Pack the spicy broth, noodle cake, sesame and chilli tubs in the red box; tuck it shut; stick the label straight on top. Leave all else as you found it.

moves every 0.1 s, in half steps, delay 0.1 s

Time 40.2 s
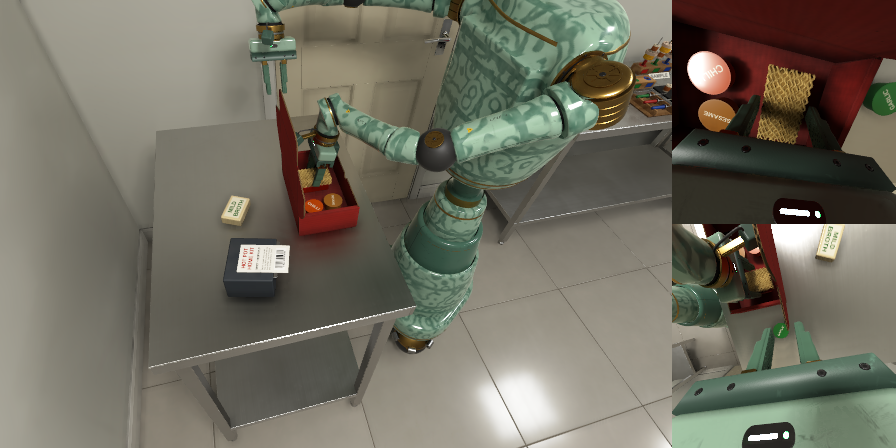C550 R468640479508595470404500474030e516596544 L495691453480598495474500597064e561627411

L509418500500506500500
L515388492501528503500
L524380481502550505466
L527384458502566505500
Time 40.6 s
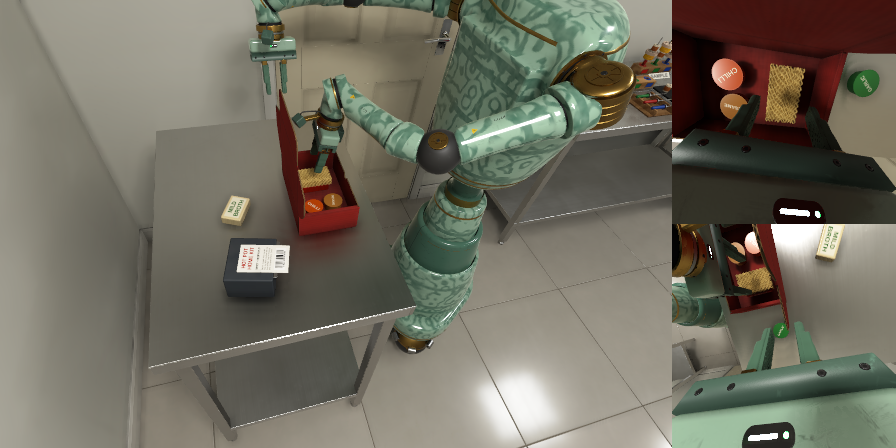C550 R468640479508595470404500474030e516596544 L497675452478598498487499599059e560622404

L528392438501570503500
L527400419501568503500
L525408405501562503500
L520418393501558503500
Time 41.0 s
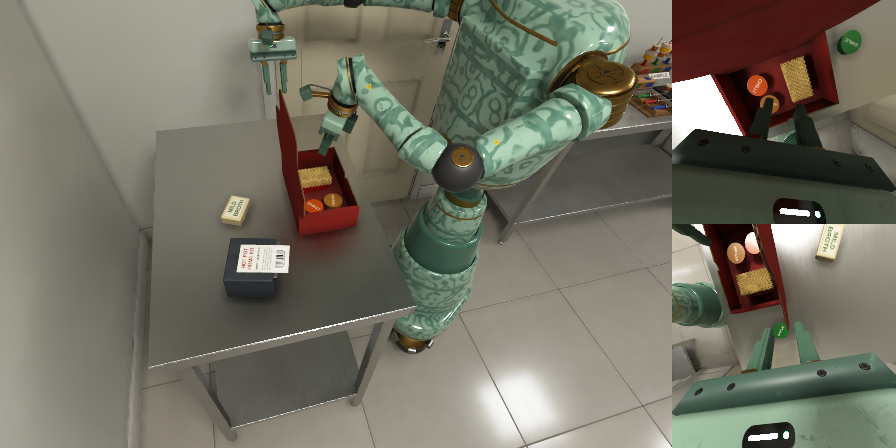C550 R468640479508595470404500474030e516596544 L502653439477597510534498594030e563615384

L512430387501554503500
L499446391501554503500
L484468401501554503500
L472486415501552503500
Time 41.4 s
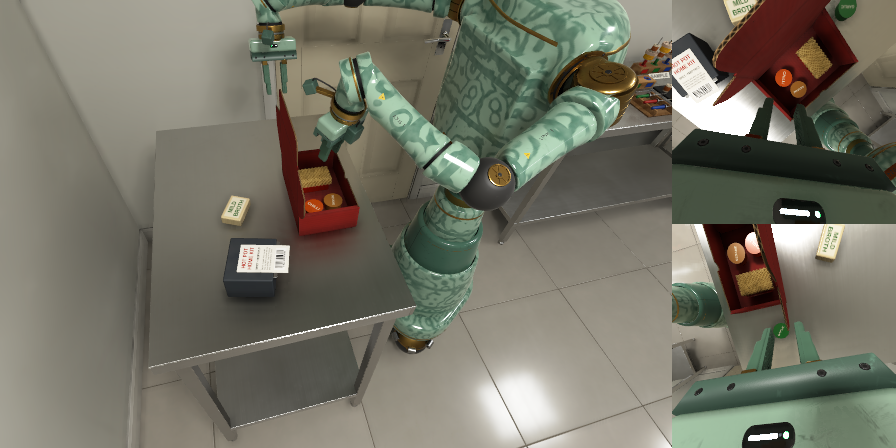C550 R468640479508595470404500474030e516596544 L503640416481596520568498573030e571610369

L465498425501552503500
L460504434500550504500
L462508439500548504500
L468508449500540504500
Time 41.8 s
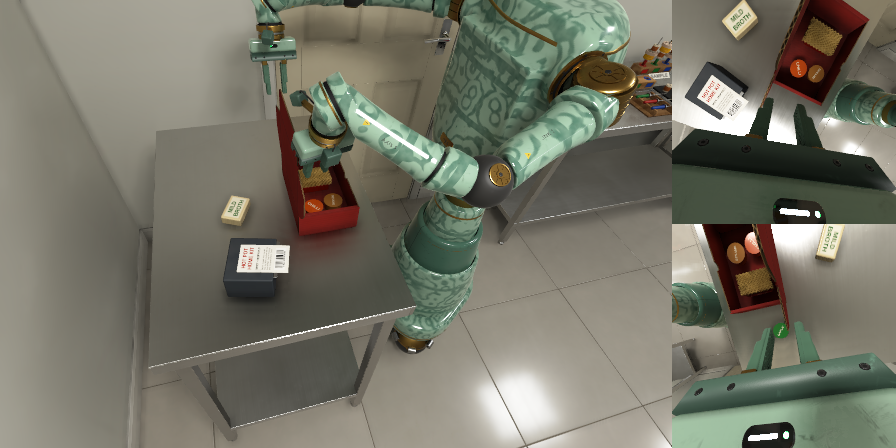C550 R468640479508595470403500474030e516596544 L496640401488595527590499544030e570609369

L475506462500532504500
L486502479499518502500
L495500493
hold
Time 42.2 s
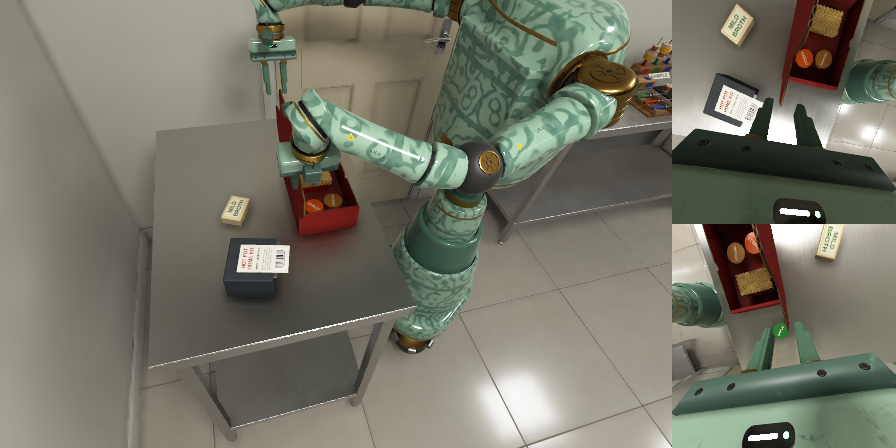C550 R468640479508595470404500474030e516596544 L492641394493595530597499525030e566606375

hold
R502536492 L499536511
R503572486 L495570518
R505582482 L494580520
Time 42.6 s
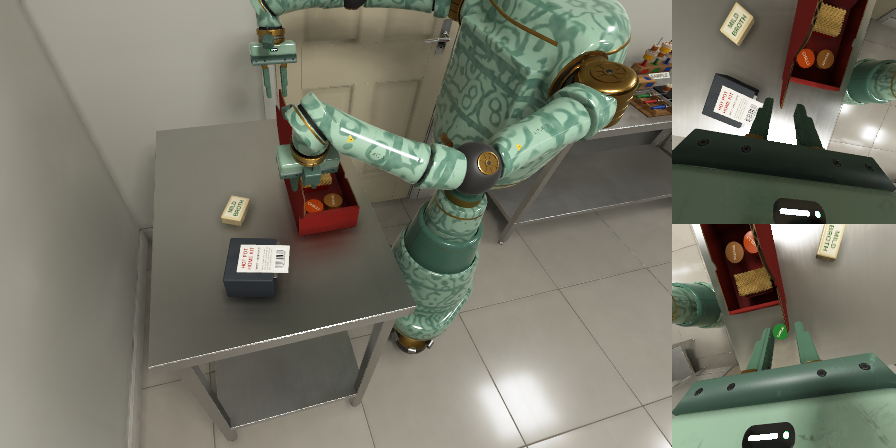C550 R468645478508595471404500474030e516597544 L491646395493595530597500526030e566607375

R504560484 L495558518
R506536489 L501534512
R504512493 L502512505
R503502499
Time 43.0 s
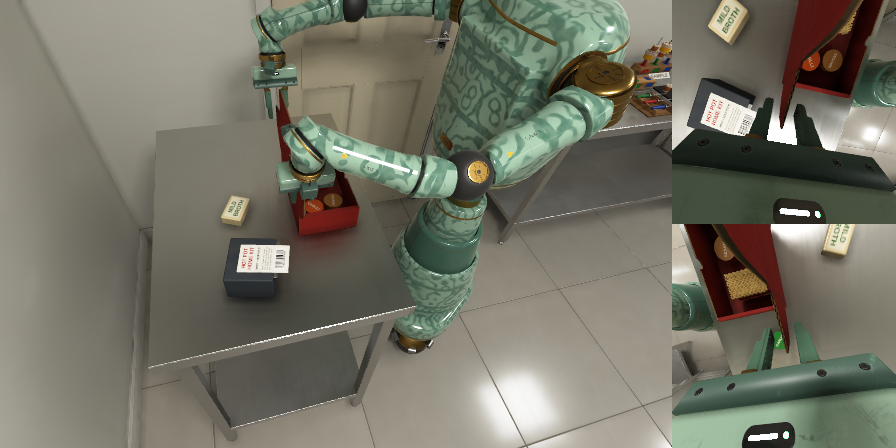C550 R469657475508595471403500474030e517605541 L490657398493595530597500526030e566614378

hold
L500500500
R500498500499500502470 L502500501500500500470
hold
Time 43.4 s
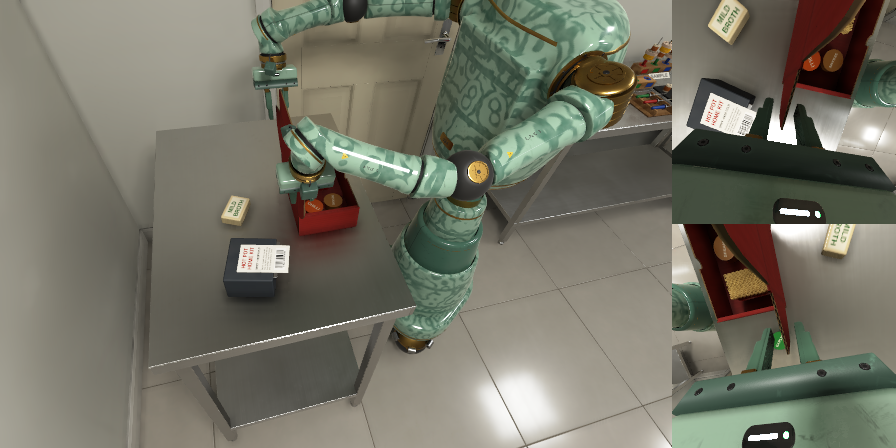C550 R469657475508595471403500474030e517605541 L490657398493595530597500526028e566614378

hold
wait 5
R501498498
hold
hold
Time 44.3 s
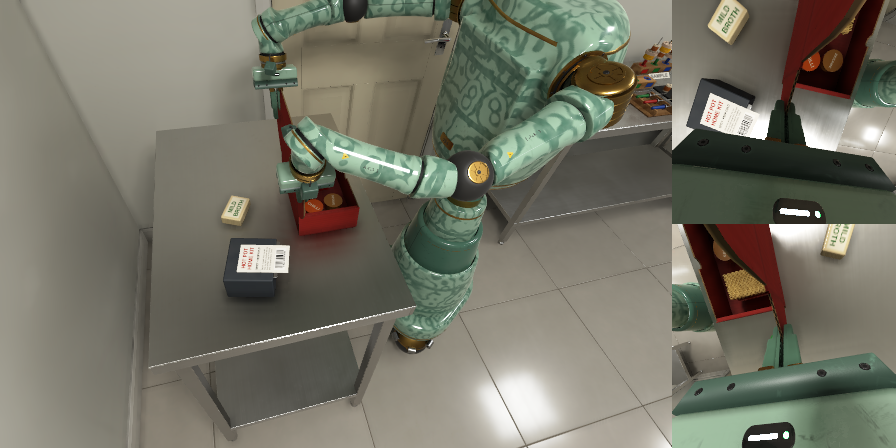C550 R469657475508595470403500474002e517605541 L490657398492595530597500526002e566614378

R507498499498512499500 L506500501499488502500
R513498500497528501500 L512500504501474503500
R520498501497542501500 L517500507501460503500
R522500500497550501500 L520500508501450503500
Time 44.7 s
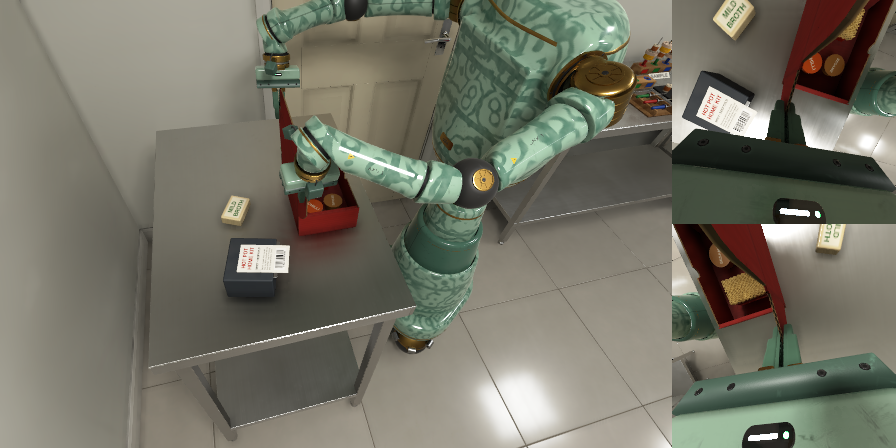C550 R471657475501595469400499492002e518605546 L492657399486595527591501541002e570618373

R523500499497552501500e507488538 L521500511502446501500
R523500499497552501500 L520500513502446501500
R522500496497552501500 L517500516504446502500e522518484
R522500496497554501500 L517500516503446504500e520516488
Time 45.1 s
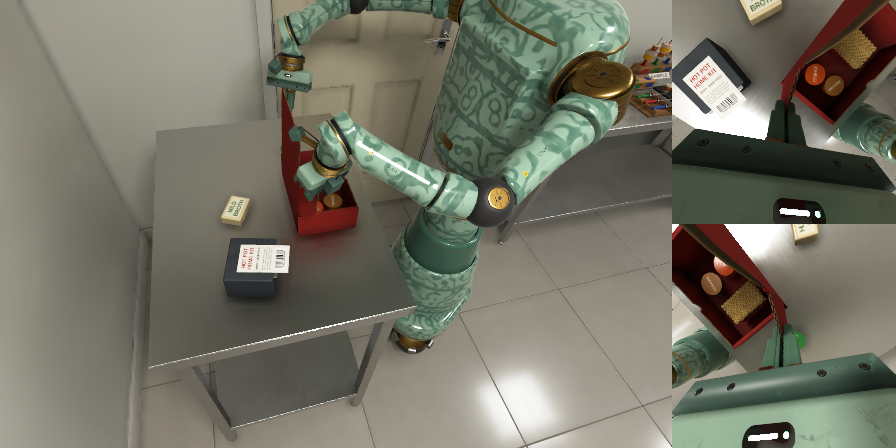C550 R474657475489595469403497525002e519603552 L496657401476595521572503570002e576621368

R522500493497554501500 L514500516503446504500e515512492
R522500493496554503500 L514500516503446504500
R521502491495556502500 L513500518503446504500
R521502491495554502500 L513502518503446504500
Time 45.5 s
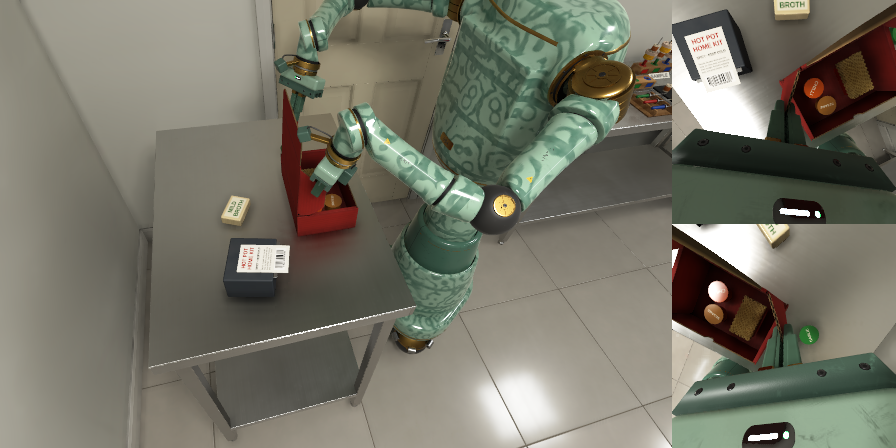C550 R479657473476593474420496560002e519601554 L498658405466594511540504592002e579624366

R519502490495554502500 L510502519503446506500
R517502489494554503500 L509502518503446506500
R517504489493554505500 L509504518504446509500
R519506490491552509500 L510506519504446514500
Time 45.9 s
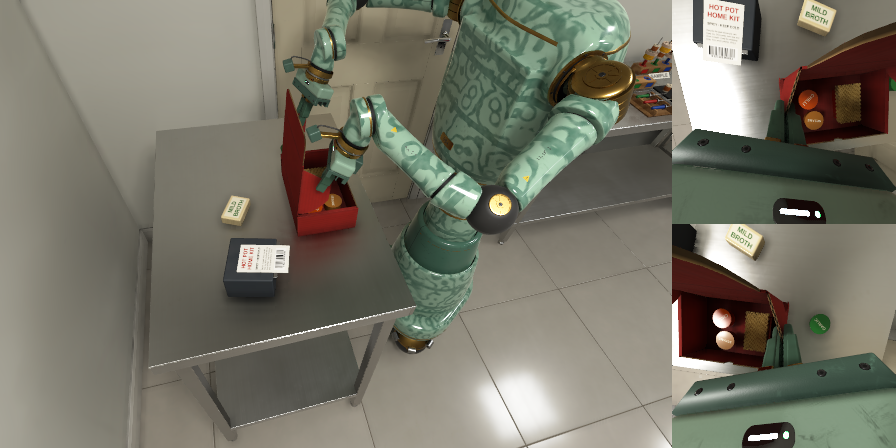C550 R482658471464592482449497586002e518600551 L500658409460592498502503600002e579625367

R523510492487550516500 L515510519505450521500
R525514495483544523500 L518514516503456529500
R529524504482528534500 L527524509497472539500
R533532511482514543500 L533530506491486547500
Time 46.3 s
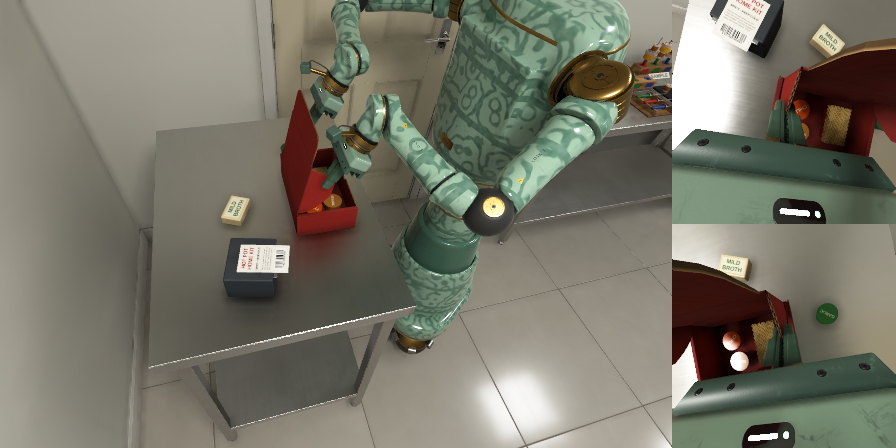C550 R487660468446583487478501598002e517602547 L503661413447583484470499595003e580629370

R534536513484506548500 L535536503488496553500
R531540514485502551500 L533540502487498554500
R525542513483502550500e525574500 L528542499486498552500
R521546511483504550500e526576493 L523544499486496552500
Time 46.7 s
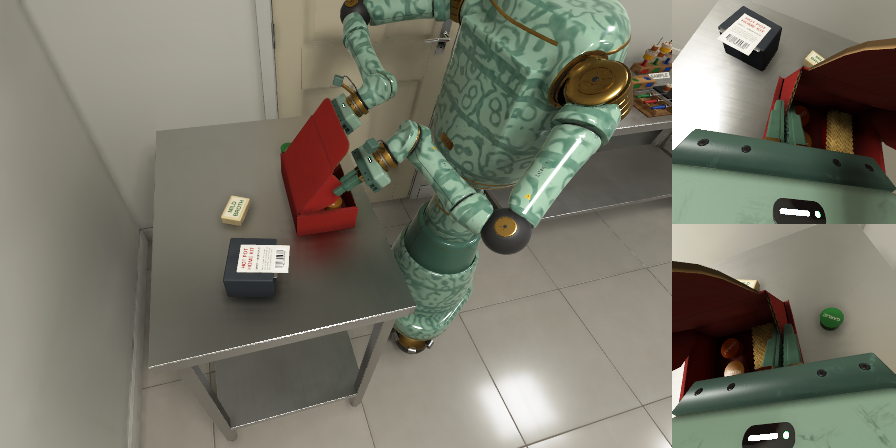C550 R494669470418553480478503597003e522619548 L510669415418553477471496595003e595642367

R516538508486504540500 L517538498491498543500
R511530508490502528500 L513530498493498530500
R505516507492502516500e519532503 L507516495498498517500
Re511516508
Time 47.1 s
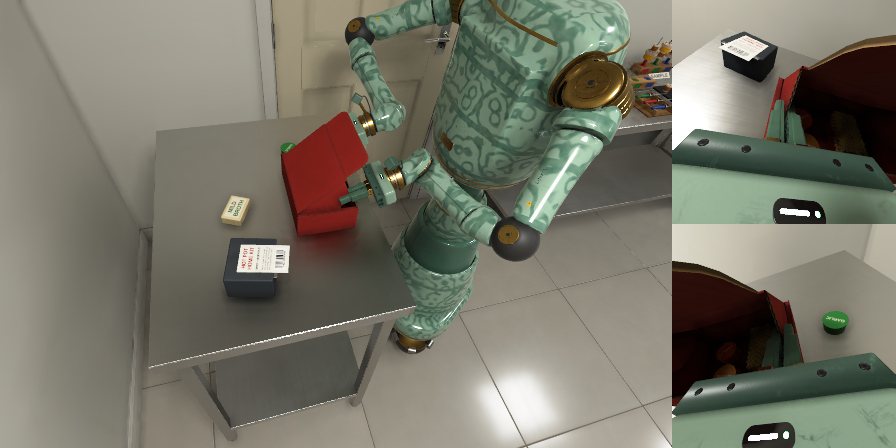C550 R497675471408532477477504597003e525628546 L513675416409532474472496596003e600646368

L501502494502498501500
hold
R500498500500500500500
hold
hold
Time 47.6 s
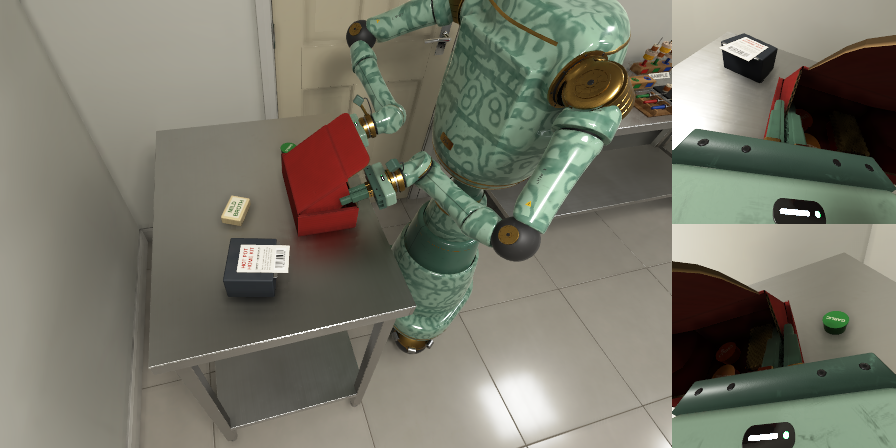C550 R497675471408531477477504597003e526630546 L513675416408531474472495596003e601647369

R501500503
R500500500500500500500
R500498500
hold
hold
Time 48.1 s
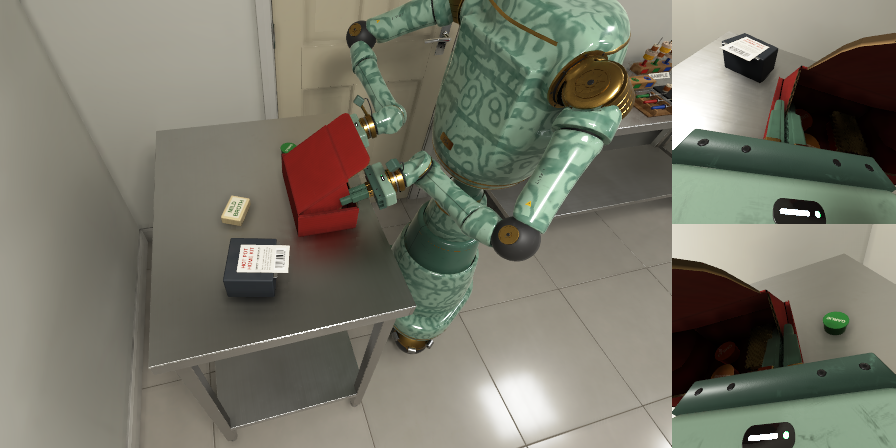C550 R497675470408531477477503597002e526630545 L513675416409531474471495596002e601647369

hold
R501500503498500499520
hold
hold
hold
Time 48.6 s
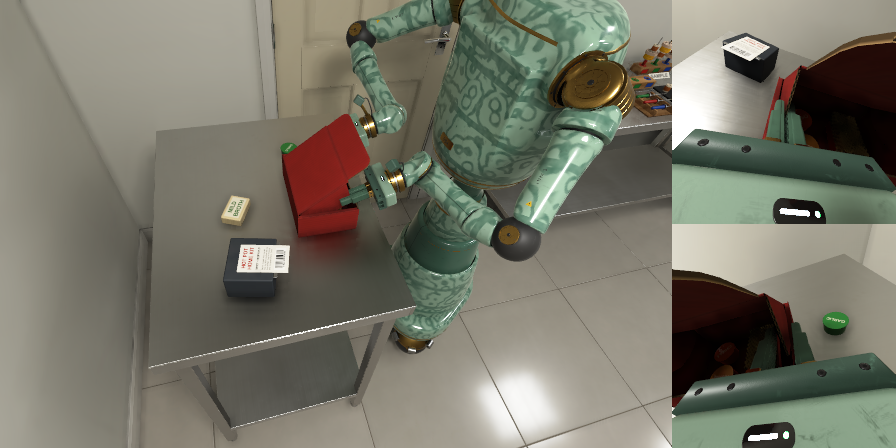C550 R497675470408531477477503597022e526630546 L513676415409531474471495596002e601647369

R506498501497500501500
R538488513496502500500
R570476530499502497500e536538539
R565462557518500491500e529518556
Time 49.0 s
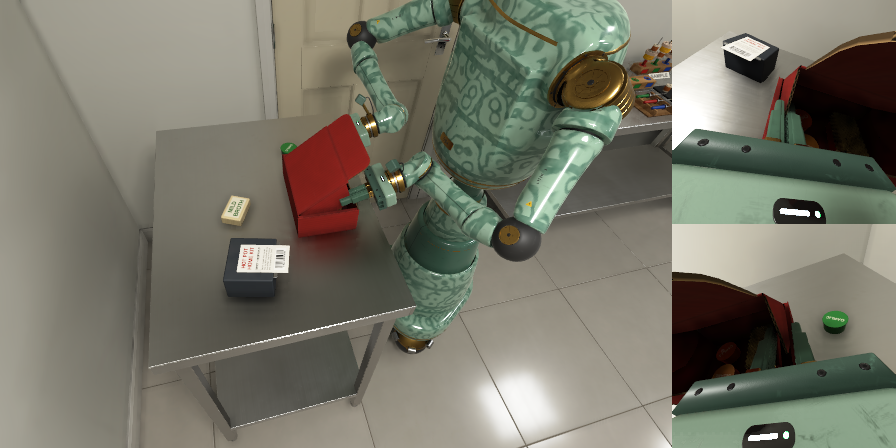C550 R500674471408531477477505597022e528631547 L513676415409531474471495596002e601647369

R537454576539500482500e513486561
R507454576550500474500e498462555
R490458567552498471500e491450543
R480460560549496467500e485442533
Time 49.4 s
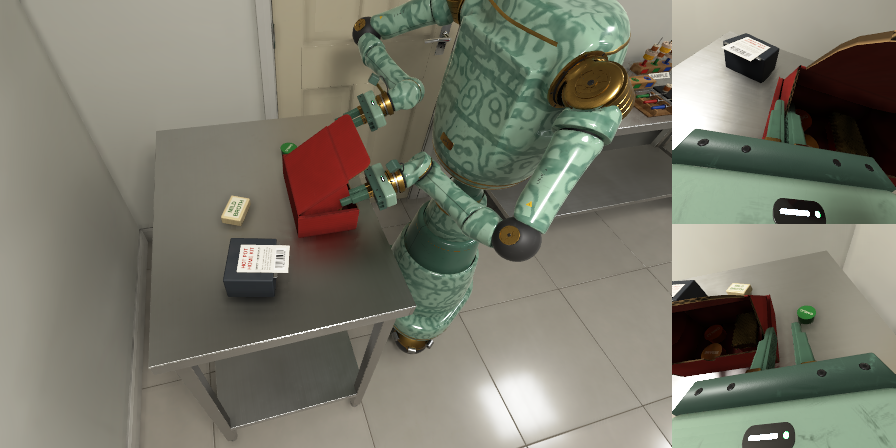C550 R509666485413546486477487596022e531630559 L513676415409531474471495595002e601647369

R480462551544496464500e481438524
R480462539540494462500e475430509
R479458523535494460540e471424496
R476454499530492455540e467430481
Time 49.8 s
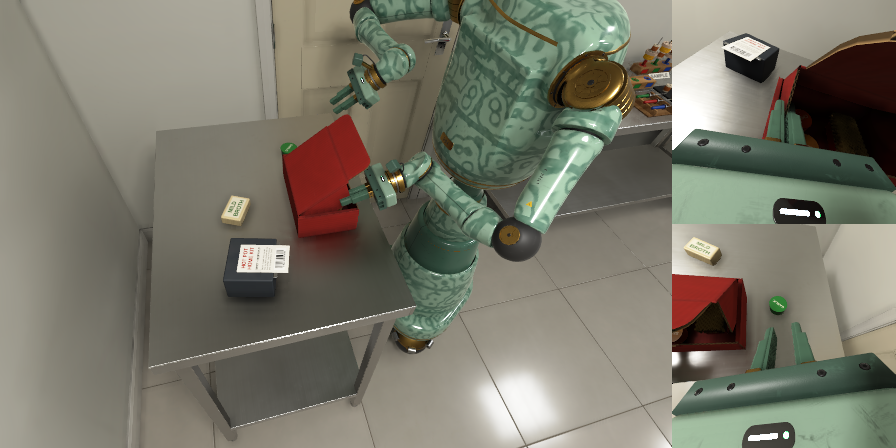C550 R505658495428569501467464588022e528617564 L513676415409531474471495595002e601647369

R474452473523490451540
R473448436516488448540
R471448405506488446531
R469458382493486444500
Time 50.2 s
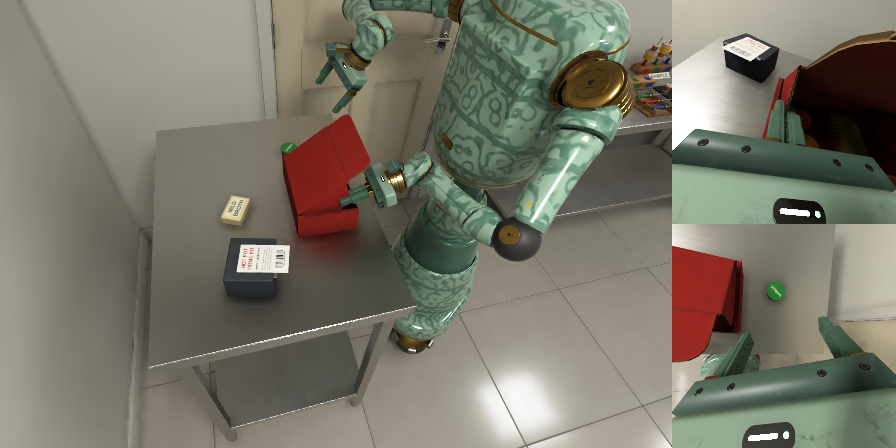C550 R500648490455589510449465578102e520604556 L513676415409531474471495595002e601647369

R469478373481484445500e482510393
R468502372467482447500e495546402
R467524374454482453500e508570416 L500500500500500500520
R464544384443486463500
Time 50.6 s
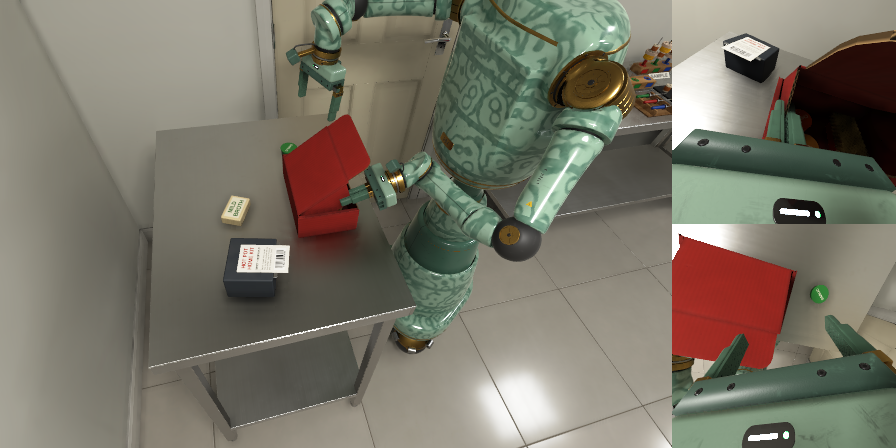C550 R493643464493600496432498573108e516604534 L513676415409531474471495596002e601647369

R463554395436490475500
R461560403432496487500
R463560408434502497500 L507496504
R470566419444506502500 L544484512
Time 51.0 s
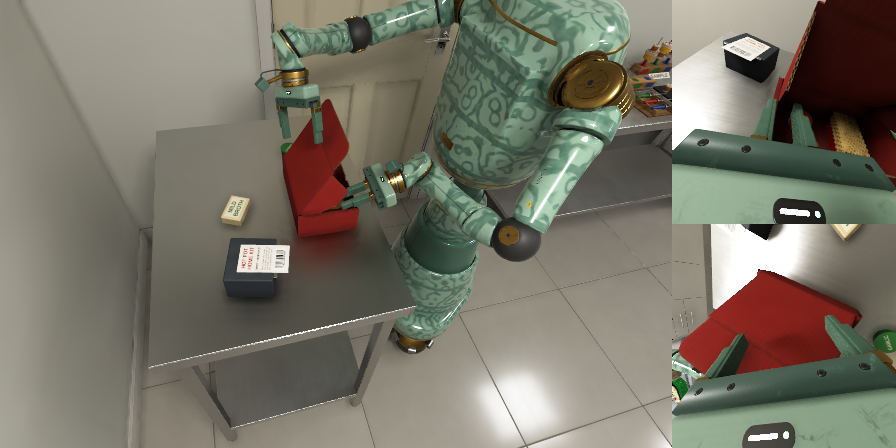C550 R486652441516588455431543558108e521620522 L513676415409531474471495596022e601647369

R482568436461506506500 L579472521497504501500e540512492
R500566466479506505500 L581472527480518499503e531494476
R514560491 L562480528462534496500e511470463
R515552506 L537488528449546494500e492452455
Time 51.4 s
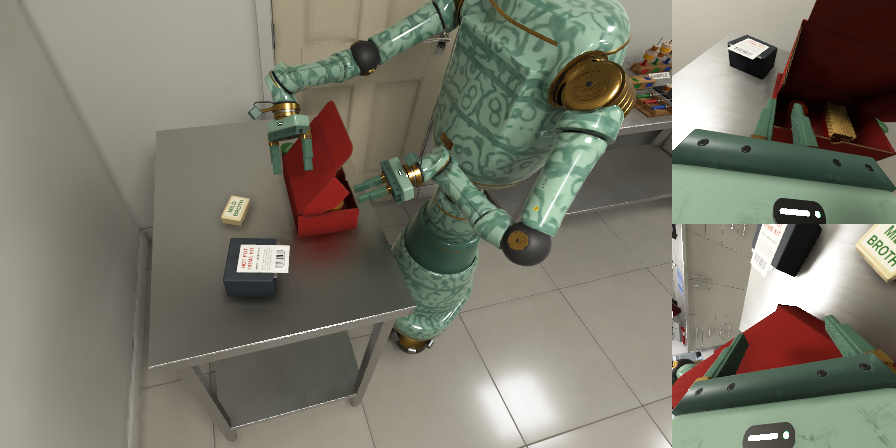C550 R482666428514571431432557545108e527632515 L525672419408530477476500597025e607648366

R512540507 L522494527443550493500e480444456
R512532504499500502500 L517494532443552493500e473442461
R510524503 L517490536443552493515e468440470
R505514503 L517486545444550491500e461442480
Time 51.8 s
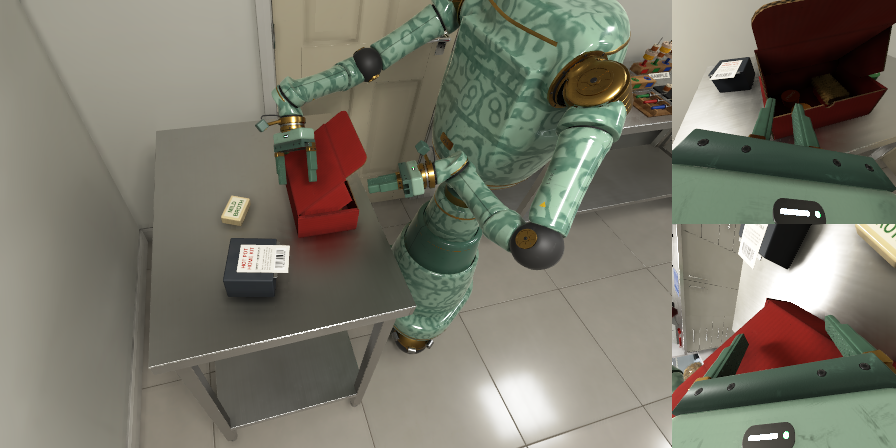C550 R485675429513571431432557545108e531637517 L532669426405531501515542590038e602634356

L515478553444552491500e449438489
L504460561446552492500e435432500
L493440564447550493500e421418508
L483420566452546493500e412400521
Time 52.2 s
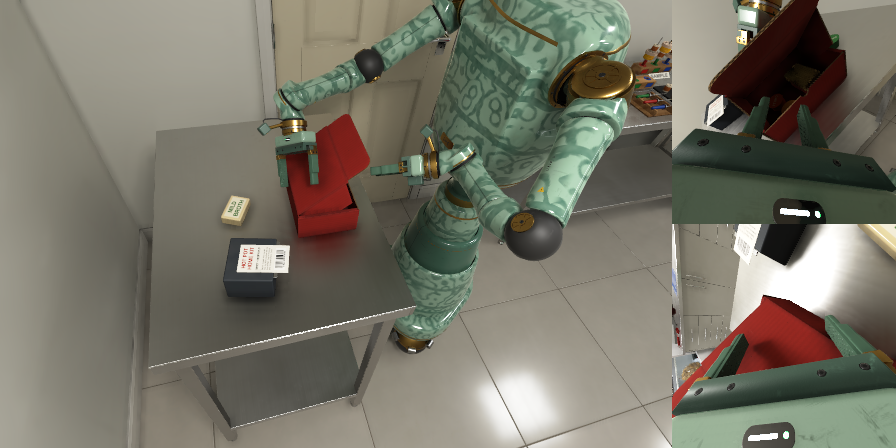C550 R486676429513571431432557546108e531638517 L534665435410540519543567560040e593624355

L475410561456540493500e416386530
L477420549466530496500e435392529
L483440536477520497500
L491468518489510499500
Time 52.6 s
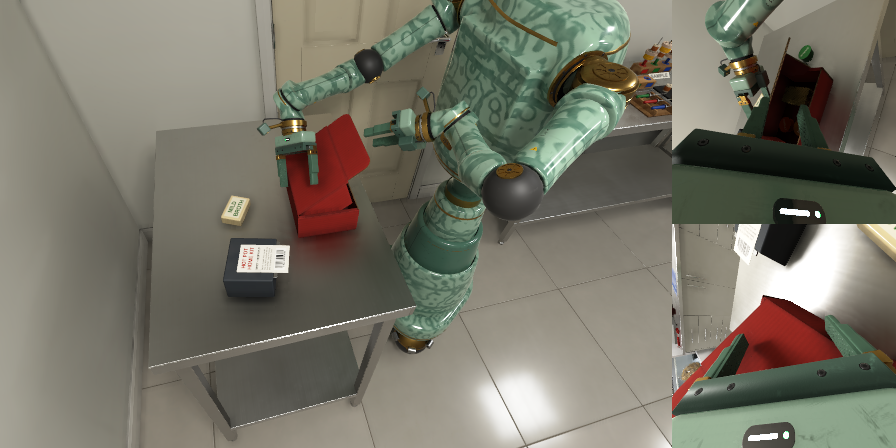C550 R486676429513571431432557546108e531638517 L529648447419551530558578522040e577603360

L497488505
hold
L502500501500500500500
hold
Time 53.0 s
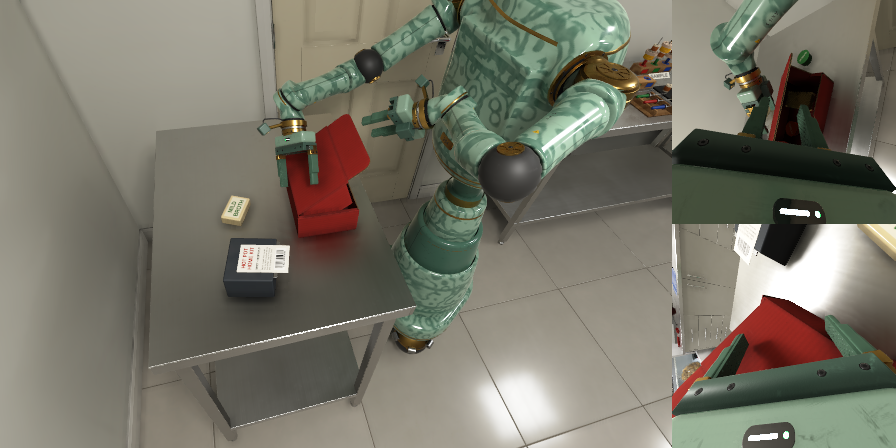C550 R486676429513571431431557545108e531638517 L528644449421553531559579516040e574597362

L496502500
L479512493
L464522488
L462526487
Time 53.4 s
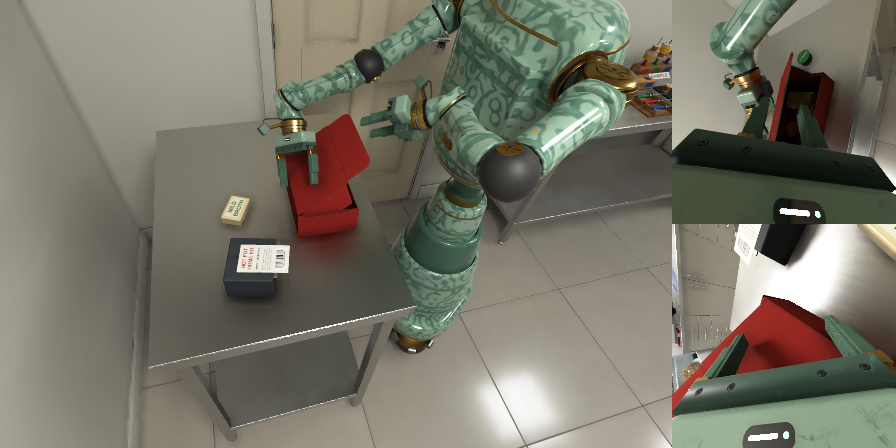C550 R486676429513571431431557545108e531638517 L526645449421553531559579515040e574597362

L467522489
L480514494
L492506498500500500460
hold
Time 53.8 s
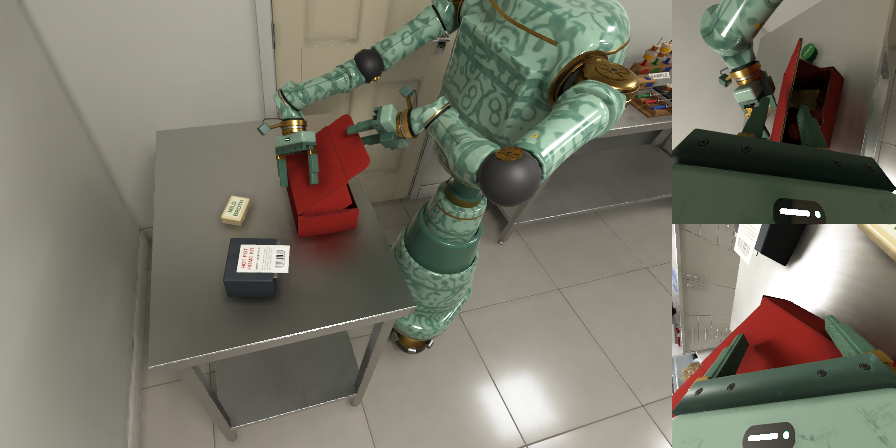C550 R486676429513571431431557545108e531638517 L519650447421553531559579516040e575599362

hold
hold
hold
hold
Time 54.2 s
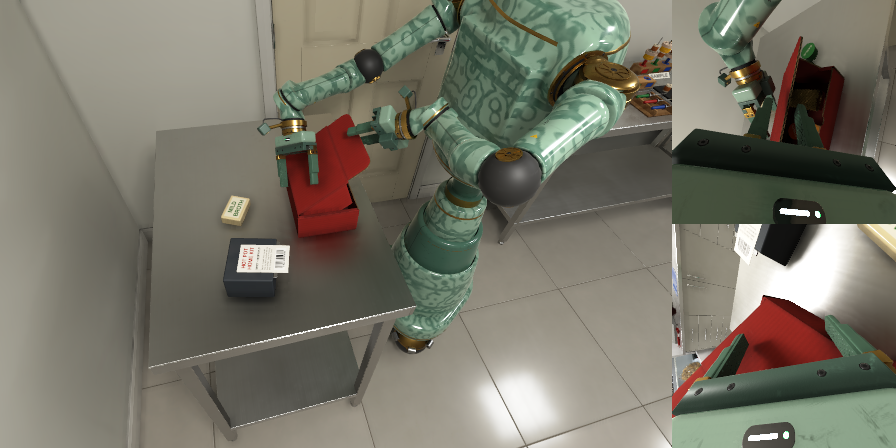C550 R486676429513571431431557545108e531638517 L519650447421553531559579516017e575599362

L500500500499500502500
L504506500497500514500
L508512502494500529500e505548503
L511518501490500540500e508568511
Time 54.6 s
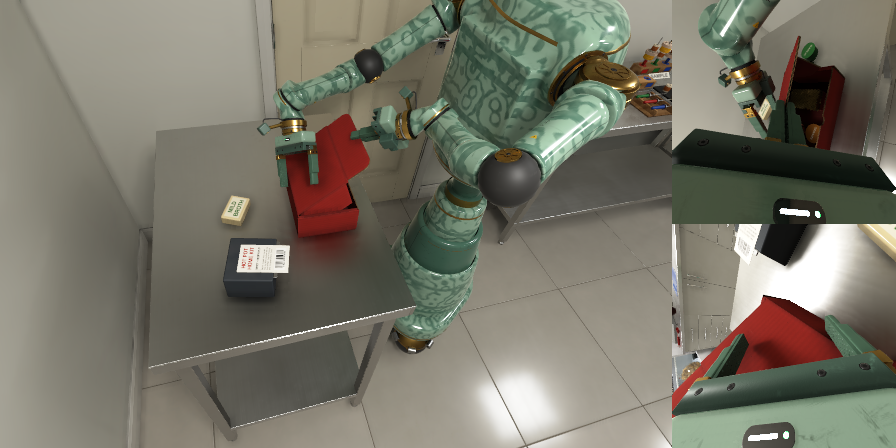C550 R486676429513571431431557545108e531638517 L519650447420551530557581514002e575601362

L508522502488500544500e511574513
L506524501489498546500e514576516
L506524501488498548500e512570520
L506524501487500550500e511564522
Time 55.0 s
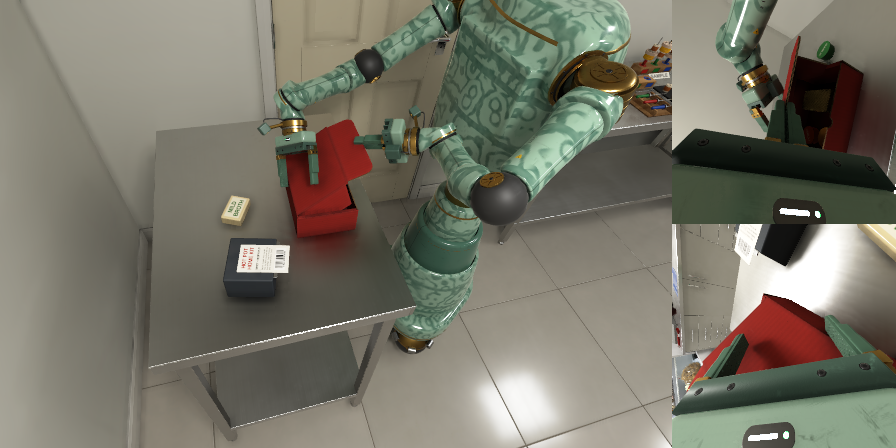C550 R486676429513571430431557545108e531638517 L521655447408527528531595508002e577615364

L504524500487498550500e509560525
L501524498488498548500e507554529
L498522499489498546500e507548531
L496522498489498546500e506548535
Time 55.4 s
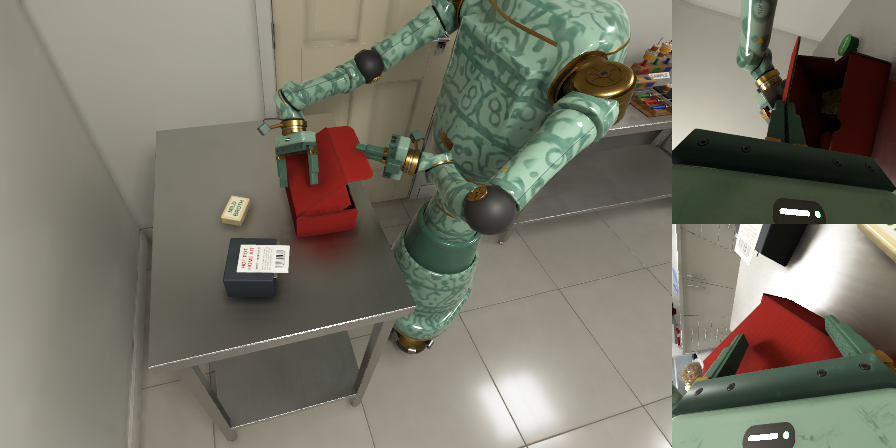C550 R486676429513571430431557545108e531638517 L522660448404496527496600498002e579627369

L495522497489498546500e506546537
L493520496489498542500e506540535
L495516497492498532500e505532530
L496508498495498518500
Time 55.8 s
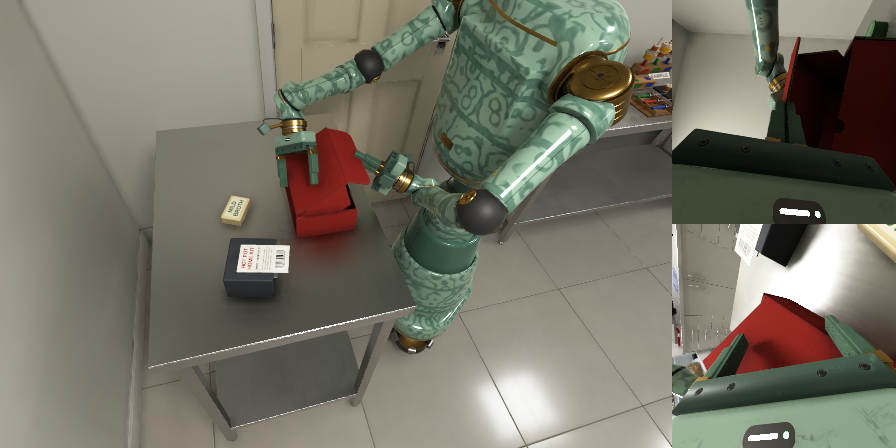C550 R486676429513571430431557545108e531638517 L521664448410467529463592490002e580636376

L498504499499498506500
hold
hold
L498502499505498487508
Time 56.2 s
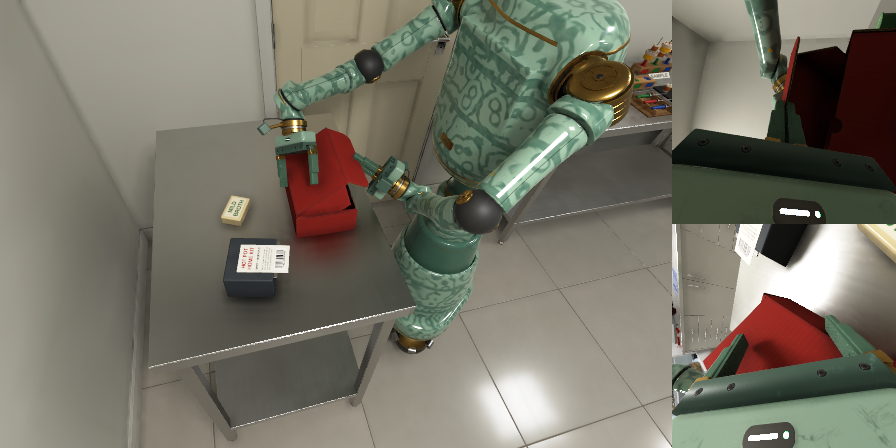C550 R486676429513571430431557545108e531638517 L521666447413461530456589488002e580638378

L498506499509498475500
L495512497510500464500
L492516498511500458508
L488520496513500455508e492472480
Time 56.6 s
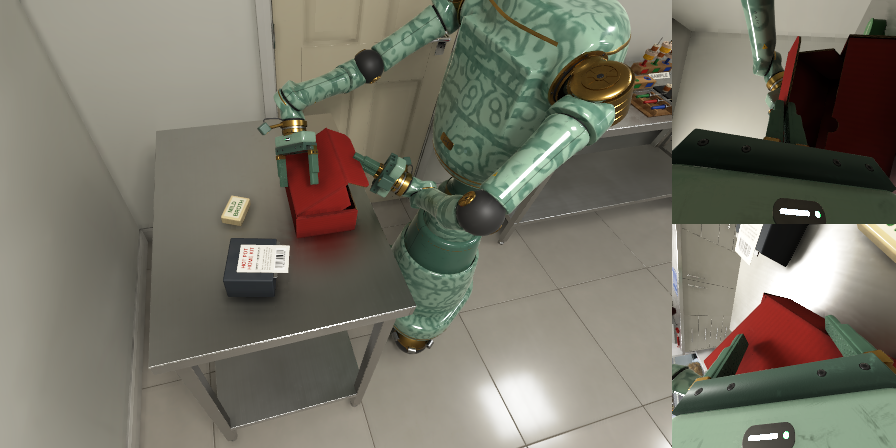C550 R485676429512570430431557545109e531638517 L521667447407475528471596493006e581636375

L486526497513500455508e490470484
L484528496511498454508e490470484
L481526497512496452512e490472485
L483522498512494452500e489472487
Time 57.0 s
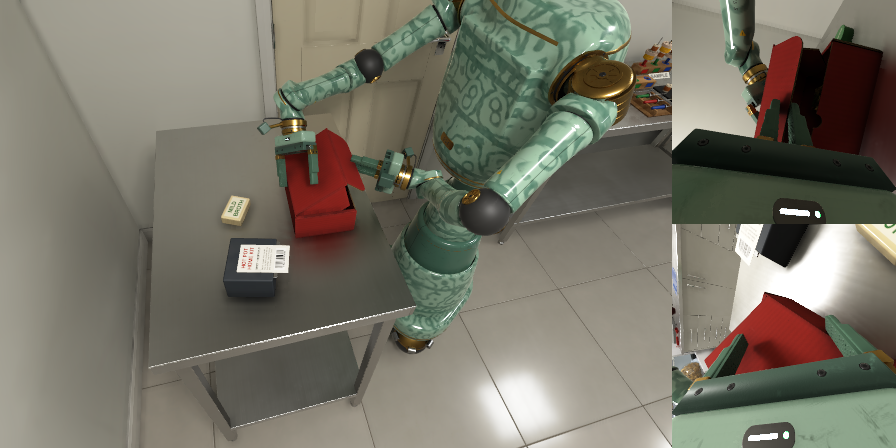C550 R485676429512571430431556545109e531638517 L520670447404497526496600499015e580632372

R504500500 L489514499510492455500e489474492
L494510499509488457500e489478494
L494508499508488459503e488478498
L496506500506488458500e486476501
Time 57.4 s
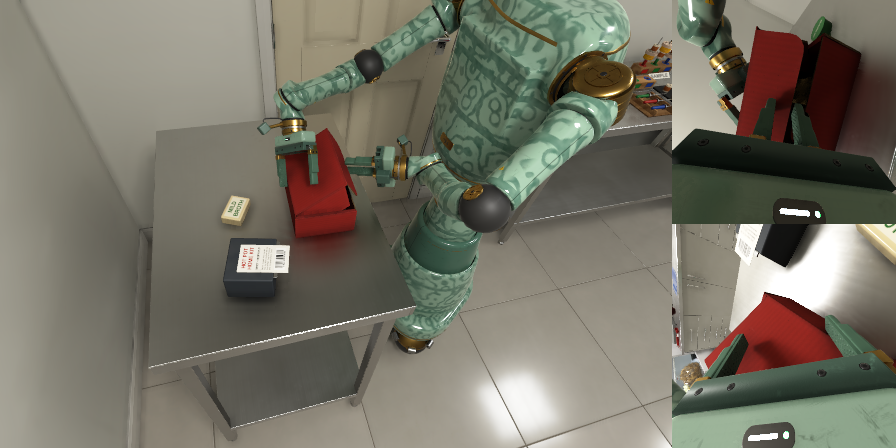C550 R485676429512571430431556545108e531638517 L517674446405524520526596507024e578627371

L497504501504488457500
L496504503502488458500
L495502502502488458500
L497500501502488462500e473466513
